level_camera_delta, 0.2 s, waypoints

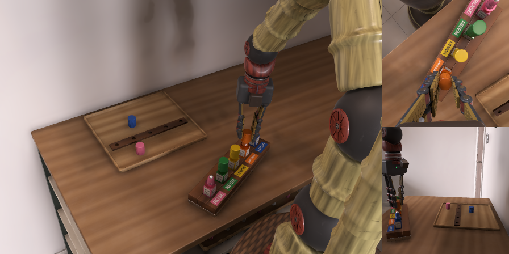R 194 749 871, 0 100 0, -100 0 3, 25. Base. Camera 878, 3 65 76, 100 -4 0

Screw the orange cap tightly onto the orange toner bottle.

R500506499500500500494 B500500500
